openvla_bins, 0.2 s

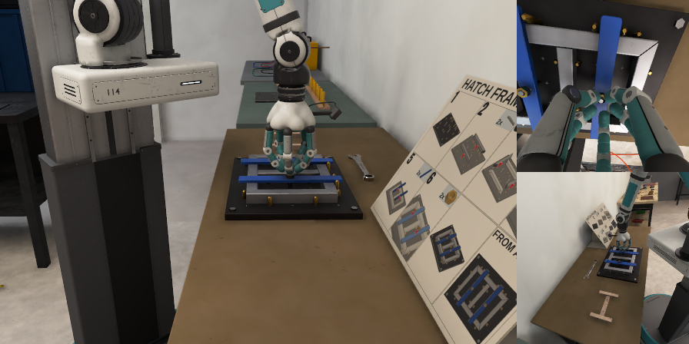R 71 -14 963, 1 94 35, -74 24 -63, 21, tips 0 -19 146, 17 -7 146, 12 13 145, -9 15 145, -18 -4 146. Base. Camera 1255, -1 -94 -34

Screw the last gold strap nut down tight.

128 117 139 128 112 122 45 128 128 128 128 128 128 128 128 128 127 127 128 130 127 128 128 128 128
